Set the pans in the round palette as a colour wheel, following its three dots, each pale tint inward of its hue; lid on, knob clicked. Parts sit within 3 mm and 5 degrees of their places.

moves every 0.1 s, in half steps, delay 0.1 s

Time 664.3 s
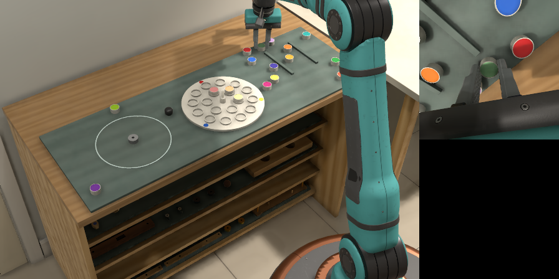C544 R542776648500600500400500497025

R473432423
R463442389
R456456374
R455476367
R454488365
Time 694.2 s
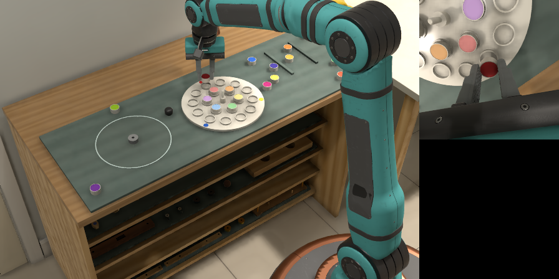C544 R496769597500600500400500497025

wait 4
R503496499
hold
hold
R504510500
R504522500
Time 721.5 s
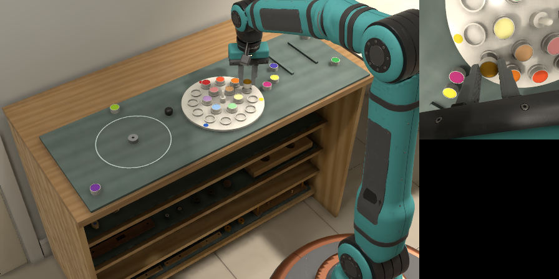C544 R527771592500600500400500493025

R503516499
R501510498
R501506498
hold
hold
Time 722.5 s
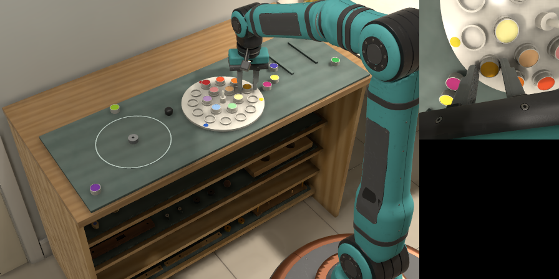C544 R527775592500600500400500493033

R501490498
R502480501500502500500
R507466503500516500500
R518456509500530500500
R537456520500542500500
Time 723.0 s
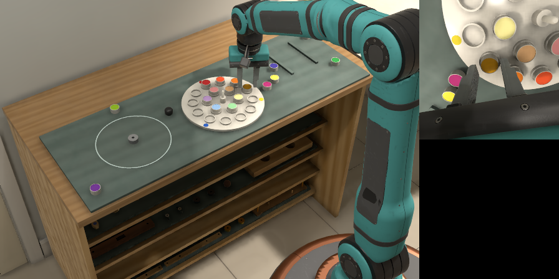C544 R528771592500600500400500498033

R555464533500546500507
R569478542500546500500
R574488545500546500500
R571498541500546500500
R564504538501546498500
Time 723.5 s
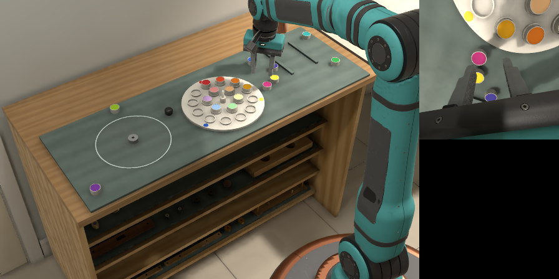C544 R540766600499600500405499531040

R551512532501546498500
R538518523501544498500
R521518512500532500500
R510516503
R503508499
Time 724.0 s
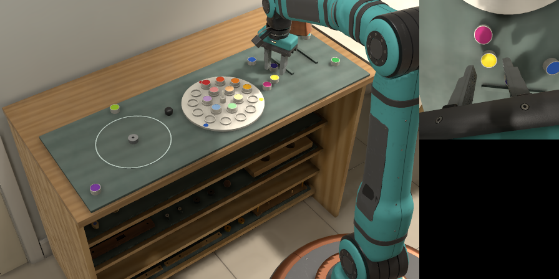C544 R549769606499600500419500559040

hold
hold
hold
R501512498
R500526500
R500534500
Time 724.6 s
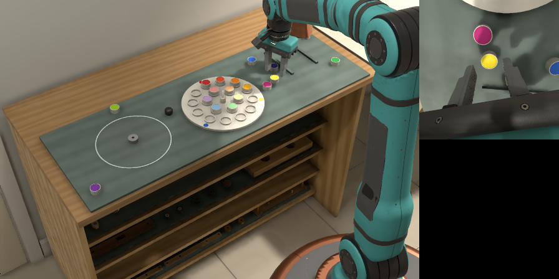C544 R549771606500600500419500559040

R500530500
R501520498
R501512498
R501506498
hold
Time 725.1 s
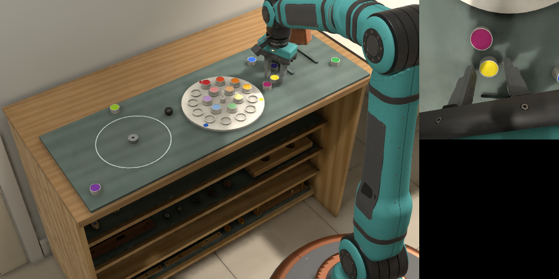C544 R549777606500600500419500559040

hold
R501498498500500500479
hold
hold
hold
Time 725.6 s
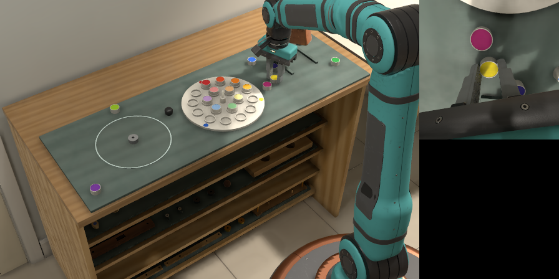C544 R549777606500600500419500559025

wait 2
R501478498500500500490
R496458494
R482432473
R462424446
R440438418
R427462398
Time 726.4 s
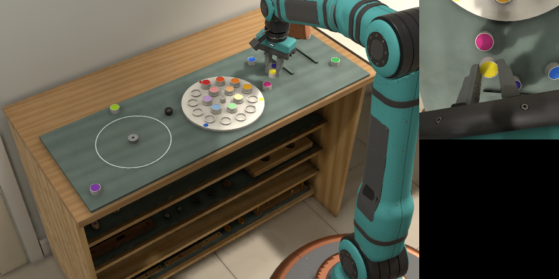C544 R546768602500600500419500559025

R423492396500500500500
R431512404
R453526433
R474530463
R491522487
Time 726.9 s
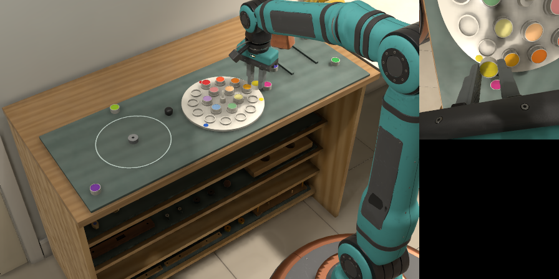C544 R532766582501600501419500559025

hold
hold
hold
R501510498
R501522498
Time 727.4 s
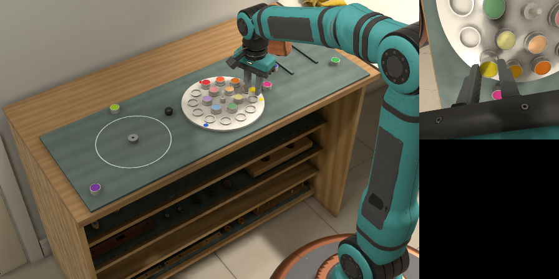C544 R531769581500600500419500559025

R501528498
R501522498
R503516499
R503512499
hold
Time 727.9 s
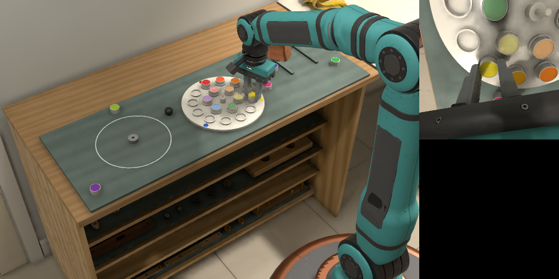C544 R531774581500600500419500559025

hold
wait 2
R501500498500500500510
R501500498500500500508
hold
hold
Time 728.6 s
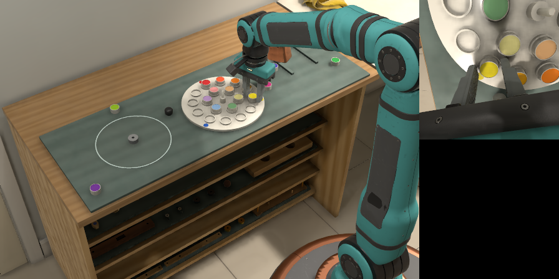C544 R531775581500600500419500559033

R500494500
R500478500
R494458499
R467436495
R430426493
R395434492
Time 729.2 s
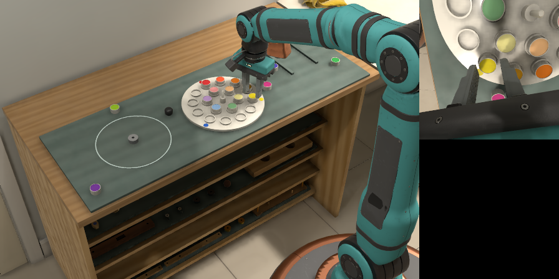C544 R530769581500600500419500559033

R376452491500500500507
R366472488
R361484488
R359492488
R359496488
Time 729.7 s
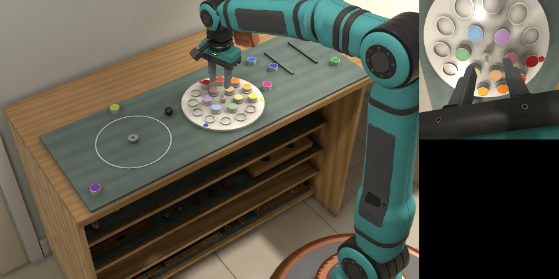C544 R504760579501600501419500559040

R359498488
R361500488
R361500488
R361498488
R361498488
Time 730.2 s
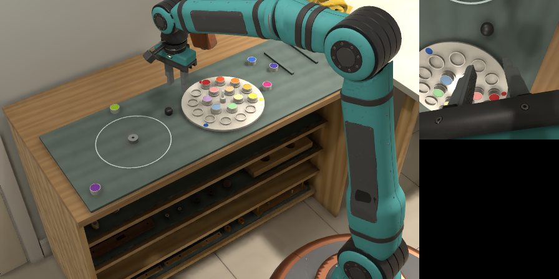C544 R474759576501600501419500559040

R360498490
R360504490
R364512488
R381530489
R402544491
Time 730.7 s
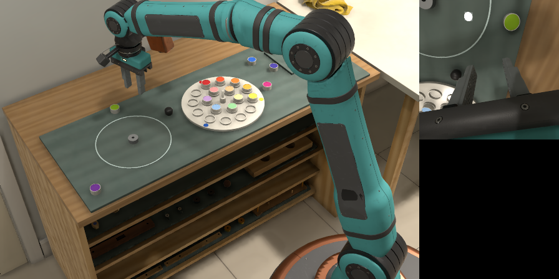C544 R444760574501600501419500559040

R438548495
R470542499
R492524498
R501512498
hold
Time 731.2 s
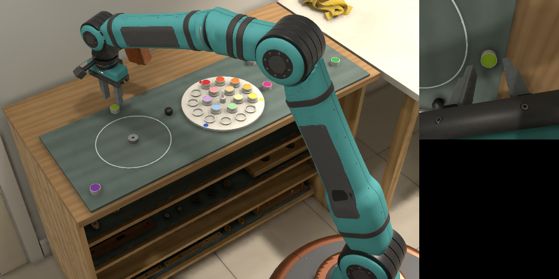C544 R430769573500600500419500559040

hold
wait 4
R503494499
hold
hold
hold
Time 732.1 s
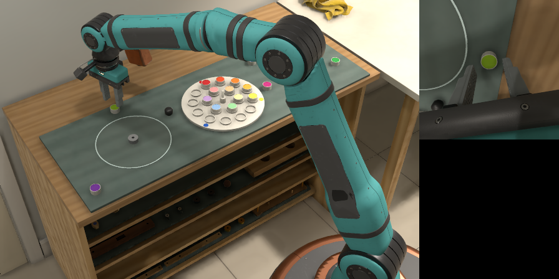C544 R430770573500600500419500559040

hold
R504512502
R504526502
R504534502
R504530500
R504520500
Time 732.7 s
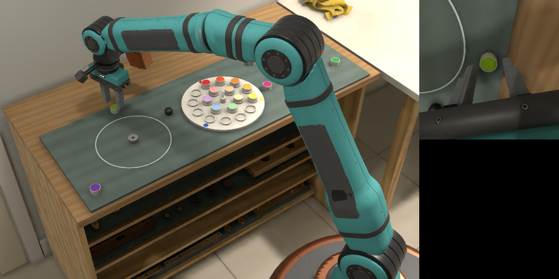C544 R430774573500600500419500559040

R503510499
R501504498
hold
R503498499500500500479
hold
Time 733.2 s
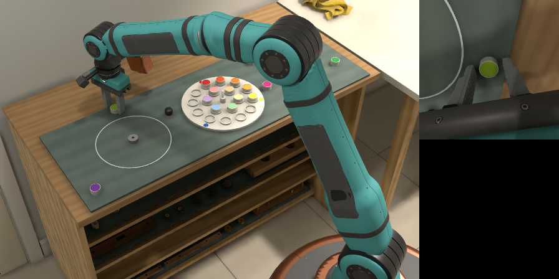C544 R430777573500600500419500559040

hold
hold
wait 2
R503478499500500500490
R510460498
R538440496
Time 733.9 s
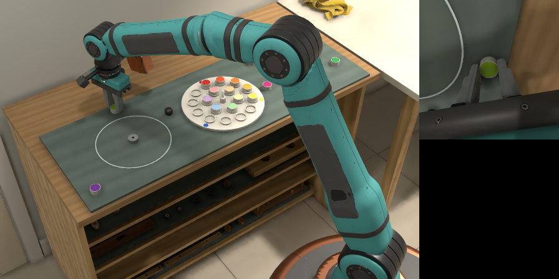C544 R431777573500600500419500559026

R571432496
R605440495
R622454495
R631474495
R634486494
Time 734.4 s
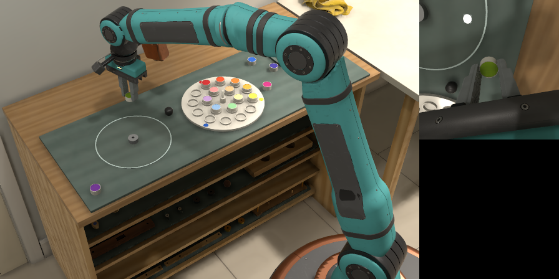C544 R445765572500600500419500559025

R637492493
R637494493
R637496493
R636498495
R635498492
